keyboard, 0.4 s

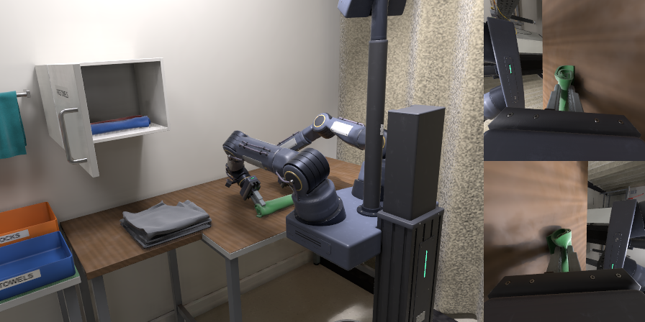R 229 631 1589, 47 59 -66, 34 -81 -48, 12. L 48 630 1458, 48 59 -65, -34 81 48, 15. Base. Camera 665, -2 28 96, 100 6 0

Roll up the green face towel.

R> a3 f3 w4 i2 j2 x3 L> a3 f3 w3 i2 j2 x3
